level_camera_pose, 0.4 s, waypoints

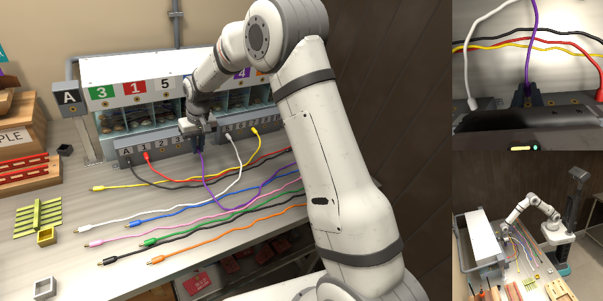R -56 557 643, -1 100 1, -90 0 -44, 13. Base. Camera 615, 5 65 75, 100 -7 0
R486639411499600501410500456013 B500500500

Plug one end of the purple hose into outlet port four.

R486641414499600501410500456000 B501500500
